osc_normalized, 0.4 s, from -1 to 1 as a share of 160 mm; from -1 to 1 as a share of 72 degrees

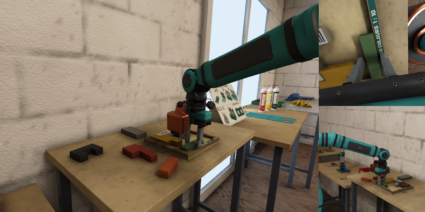R 505 -174 886, 0 0 -100, -100 3 0, 38. Camera 187 400 1132, 64 -75 -17, -76 -65 3

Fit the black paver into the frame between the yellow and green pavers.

[0.000, 0.000, 0.083, 0.000, -0.003, -0.004, 0.30]
